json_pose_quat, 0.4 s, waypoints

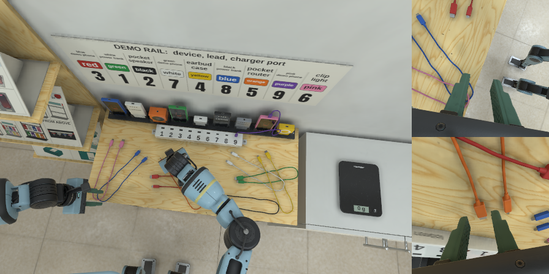R 623 -57 36, 32 27 -91, -64 77 1, 31. L 417 159 158, 6 -40 -91, -99 -14 0, 30. Base. Camera 388 -232 1123, 30 4 -95, 12 -99 0
{"right": {"position": [0.623, -0.057, 0.036], "rotation": [0.201, -0.329, 0.920, 0.075], "gripper": 0.031}, "left": {"position": [0.417, 0.159, 0.158], "rotation": [0.135, 0.739, -0.640, 0.159], "gripper": 0.030}, "base": [0.000, 0.000, 0.000]}

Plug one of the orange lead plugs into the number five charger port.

{"right": {"position": [0.625, -0.053, 0.014], "rotation": [0.200, -0.334, 0.918, 0.072]}}
